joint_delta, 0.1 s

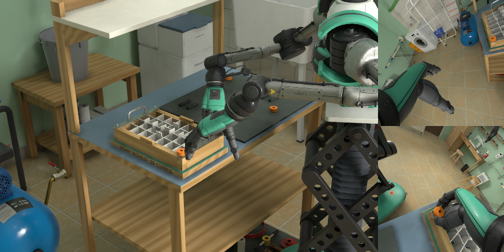R joints 43 28 -57 94 76 -72 -51, 406 1 896, 0 -2 -100, -14 99 -2, 25, tips 15 26 124, 24 65 126, 6 66 125, -10 40 66, -22 39 59. L joints 88 119 -89 129 82 -50 13, 337 450 1068, 0 0 -100, -100 0 0, 96, tips 15 12 123, 21 -106 124, 4 -106 125, -13 -107 122, -28 -104 102. Torso joints 350. Base. Camera 87 1728 1833, 21 -86 -47, -97 -22 -3

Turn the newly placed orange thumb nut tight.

R421537525620285585855483t501514497i499497499m500495499r500500497l501501498 L500498498497501502498500 B500500500
